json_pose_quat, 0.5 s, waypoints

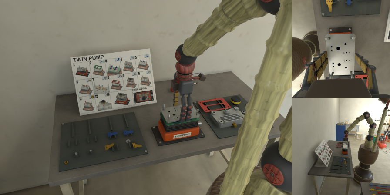R 487 145 933, 1 0 -100, 99 11 1, 95. Base. Camera -275 417 1582, 80 -12 -59, -15 -99 0
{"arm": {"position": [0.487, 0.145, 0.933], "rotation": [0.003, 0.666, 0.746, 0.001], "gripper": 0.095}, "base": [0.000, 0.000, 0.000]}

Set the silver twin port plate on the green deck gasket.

{"arm": {"position": [0.488, 0.145, 0.922], "gripper": 0.085}}
